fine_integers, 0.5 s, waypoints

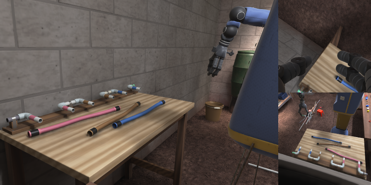R 534 -546 229, 36 -5 -93, -59 76 -27, 50, tips 0 -37 176, 15 36 178, -15 36 178. Base. Camera -27 760 395, 65 -72 -24, -74 -67 4
53421,-54622,22947,-9564,26360,-2470,5045,0,-3728,17643,1517,3567,17777,-1517,3567,17777,0,0,0

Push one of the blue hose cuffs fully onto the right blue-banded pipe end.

66500,-41513,16635,-15143,23056,-2840,5111,0,-3794,17653,1517,3599,17784,-1517,3599,17784,-8,12,-2
